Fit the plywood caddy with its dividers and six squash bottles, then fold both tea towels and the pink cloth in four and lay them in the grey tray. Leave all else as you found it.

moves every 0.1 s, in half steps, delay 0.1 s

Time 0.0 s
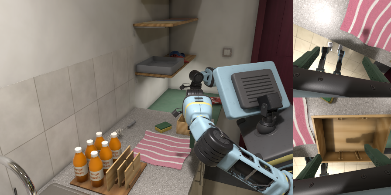C521 R573651585500600501519499598110e648608594 L552647487500600500520500598110e552605411

hold
R500494503501504502500 L498494494500500503500
R501484507504508505500 L494484487499498506500
R503470513506514508500 L488472476502498509500
R504460517509518511500 L483464467503496513500
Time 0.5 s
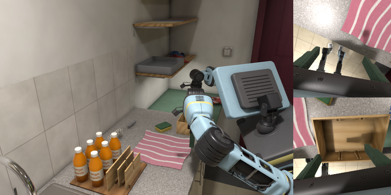C521 R573648586497600503525498597110e650608594 L551644485496600500519500598110e553603408

R504452520511522514500 L483458460501496517500
R506448523511524514500 L482452455501496517500
R506446526513526516500 L479448455502494519500
R505446525513526516500 L479448455502494519500
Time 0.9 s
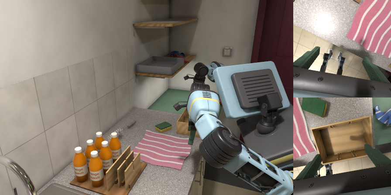C521 R574637591488598513542493590110e654606593 L546634476483599502515501599110e555598399

R505446525513526516500 L479450455501494520500
R506446526511526514500 L479450455501496520500e521474460
R506444526511526514500 L479448455502496519500e524474460
R506444526513526516500 L479448452501494517500
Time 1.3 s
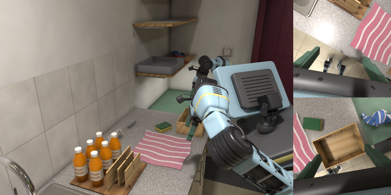C521 R575625597481595525560491580110e657602590 L541622466469595503511501599110e560592390

R506444523513526516500 L479450452500494518500
R507444525513526516500 L479450455501496520500
R506444526513526516500 L479448455502496519500
R506446526513526516500 L478448454502494519500
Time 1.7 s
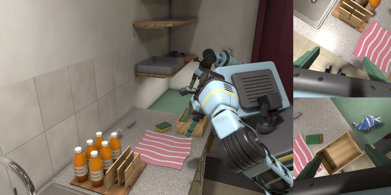C521 R577613602476589538575493565110e660597586 L537611456456590502507501600110e564589382

R507444525513526516500 L478448454502494519500
R507444525513526516500 L481448454501494520500
R507448525511524514500 L483452457501496517500
R506456521510522512500 L484458464500496516500
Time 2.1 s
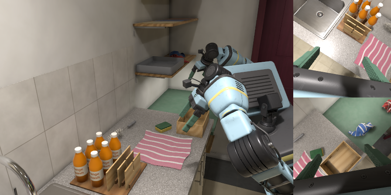C521 R579601607474583550587497549110e660592582 L532600446444583502504500600110e567588375

R505466516508516509500 L486468473500496513500
R503476510505510506500 L490478482501498507500
R501486507504506505500 L496488488501498504500
L498496494
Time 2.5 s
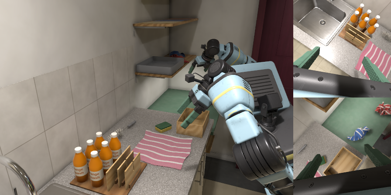C521 R579595610475579556591500541110e660590580 L530595442439579501502500600110e569587373

hold
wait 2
R500502500
Re503496503 L498502501e494498499
Re505490506 Le492494496
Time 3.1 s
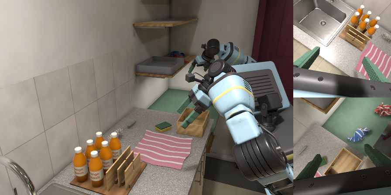C521 R579595610475579556591500541110e661589580 L530595442439579501501500600110e568587372

Re505488506 Le495490494
Re505488509 Le498486491
Re506484511 L500502500e498482491
R500502500e508480509 Le497480490
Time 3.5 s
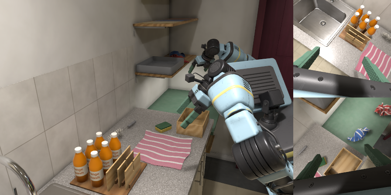C521 R579595610475579556591500541110e662586582 L530595442438579501501500600110e568584371

Re509478511 Le497478490
Re507476512 L497504500e498474488
Re507474512 Le500472487
R498502501e507474512 Le500472490
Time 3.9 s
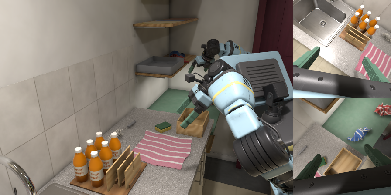C521 R579595610475579556591500541110e664581584 L530596442438579501501500600110e567579368

Re508472509 Le500470490
R500502500e508470509 Le502470490
Re508470509 Le504470492
Re506468508 Le504470492
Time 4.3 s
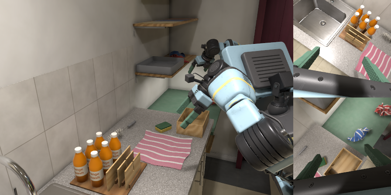C521 R579596610475579556591500541110e666575586 L530596442438579501501500600110e568572366

Re506466508 Le506468492
Re506464508 Le509466492
R500500500500500500500e507462505 L500500500e512466496
R500500500e504466502 Le510470497
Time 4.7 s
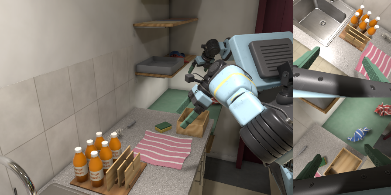C521 R579595610475579556591500541110e668567588 L530595442438579501501500600110e570565365

R500500500e504472502 L500500500e509478498
R502498499e503480500 Le509482498
Re504484499 L500496500e509484498
R502498499 L502498499e504492502
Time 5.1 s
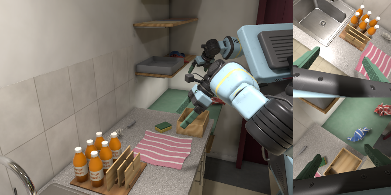C521 R579596610475579556591500541110e669562588 L530596442439579501501500600110e572561365

Le506492498
R500498500
hold
hold
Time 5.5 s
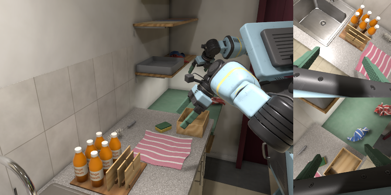C521 R579596610475579556591500541110e669562588 L530596442439579501501500600110e572560364

hold
hold
B502498498
B506494492
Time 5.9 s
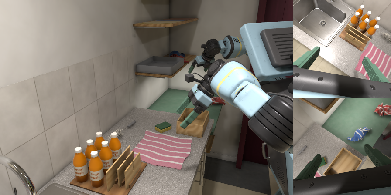C521 R580595610475579556591500541110e669562588 L530595442439579501502500600110e572560365

B511488484
B517482477
B522477471
B526472465
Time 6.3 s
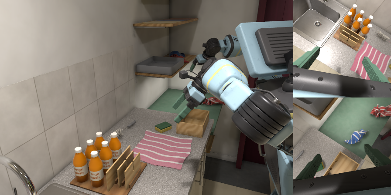C521 R585595623478579558594500535110e673562595 L524595458439579505508500600110e561560378

L500500503 B529468460
B531465457
B533463454
B534463453
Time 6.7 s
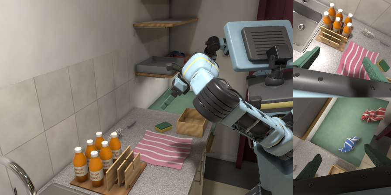C521 R597595648486579560597500523110e681562609 L516595492440579513521500598110e543560408

B534463453
B533463454
B532465456
B529468460
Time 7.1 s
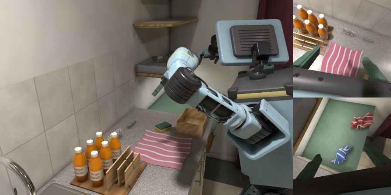C521 R613595673494579561600500509110e691562622 L512595530442579521534500594110e526560443

B525472465
B522477470
B517482476
B512487484
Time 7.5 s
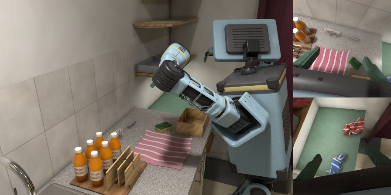C521 R626595688500579561600500500110e699562630 L512595555445579526543500591110e519560467

B507493491
hold
hold
hold
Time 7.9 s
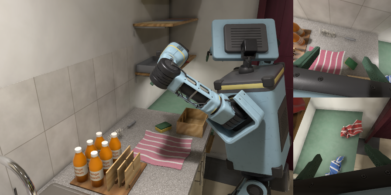C521 R629595690501579562600500498110e700562632 L512595559445579527544500590110e517560471

hold
hold
L495506491500494497497
L493510475501488494491
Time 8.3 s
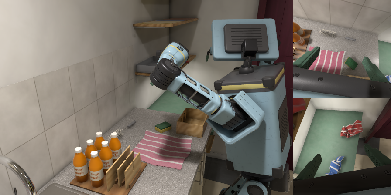C521 R629595690501579562600500498110e700562631 L512596558445579526542499591107e517560470

L488516460502482493500
L485520453502476490493
L483524447503472487500
L482526443504472486494
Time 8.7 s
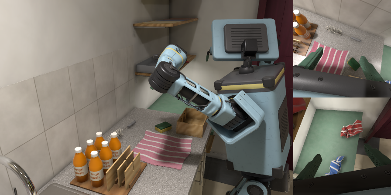C521 R629595690501579562600500498110e700562631 L509600549447583519527495596094e516563464

L480526441504470486500
L480526441503470487493
L483526441503470487500e500514459
L483526441504470486493
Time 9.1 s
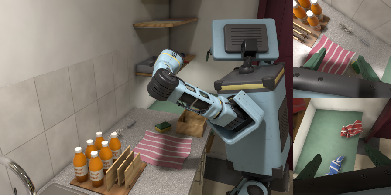C521 R629595690501579562600500498110e700561631 L505605536452587510504491599081e515567455

L483524441503470487500
L483528441501470486493
L482526443503470487500
L482526443504472486493
